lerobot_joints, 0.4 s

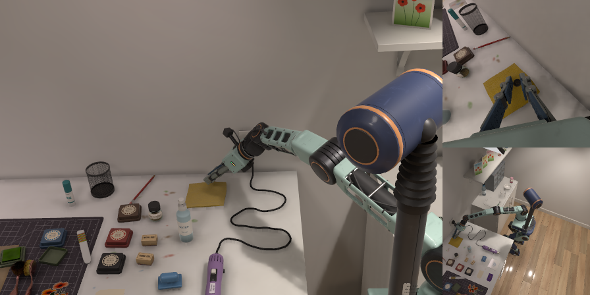R joints -44 70 -21 45 -113 -39 -68, 658 585 60, 28 66 -70, 92 -39 0, 20. Torso joints 239. Camera -903 377 1176, 84 9 -54, 6 -100 -8
{"j1.pos": -43.9, "j2.pos": 69.6, "j3.pos": -20.9, "j4.pos": 45.3, "j5.pos": -113.4, "j6.pos": -39.1, "j7.pos": -68.2, "grip.pos": 15, "t1.pos": 238.6}

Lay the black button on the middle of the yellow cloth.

{"j1.pos": -44.4, "j2.pos": 70.1, "j3.pos": -21.5, "j4.pos": 44.4, "j5.pos": -113.7, "j6.pos": -38.9, "j7.pos": -66.7, "grip.pos": 0, "t1.pos": 238.6}
